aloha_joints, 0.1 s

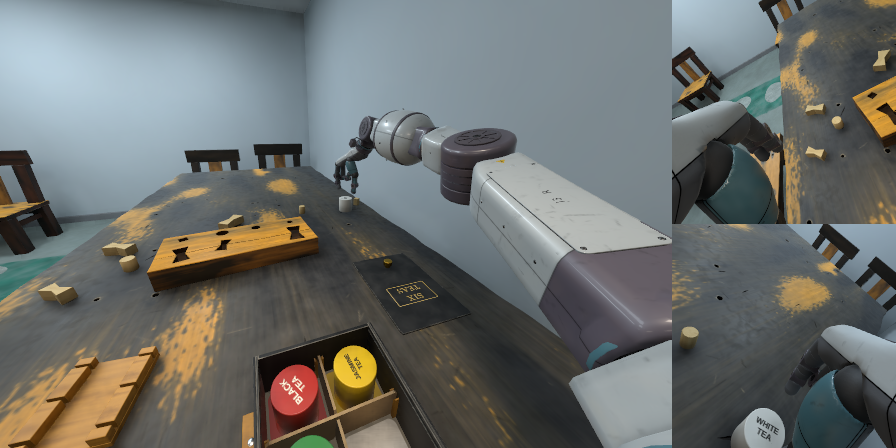R joints -38 138 64 32 121 -61 -21, 984 -602 1082, -1 1 -100, 100 9 0, 45, tips 21 13 153, 21 103 154, 9 55 92. L joints 150 58 -74 111 87 -99 53, 650 250 1286, 0 0 -100, -100 0 0, 119, tips 21 14 152, 30 -130 154, 6 -130 154. Torso joints 339. Base. Head -34 24. Camera 240 -52 1323, 76 -51 -41, -56 -83 0
[2.620, 1.006, -1.293, 1.944, 1.526, -1.724, 0.920, 1.00, 0.021, 0.014, 0.152, 0.030, -0.130, 0.154, 0.006, -0.130, 0.154, -0.657, 2.411, 1.125, 0.550, 2.105, -1.062, -0.360, 0.38, 0.021, 0.013, 0.153, 0.021, 0.103, 0.154, 0.009, 0.055, 0.092, 0.339, 0.000, 0.000, 0.000, -0.593, 0.418]

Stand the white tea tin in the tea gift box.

[2.621, 1.007, -1.292, 1.945, 1.528, -1.724, 0.921, 1.00, 0.021, 0.014, 0.152, 0.030, -0.130, 0.154, 0.006, -0.130, 0.154, -0.686, 2.423, 1.133, 0.516, 2.113, -1.046, -0.384, 0.38, 0.021, 0.013, 0.153, 0.021, 0.103, 0.154, 0.009, 0.055, 0.093, 0.339, 0.000, 0.000, 0.000, -0.593, 0.418]
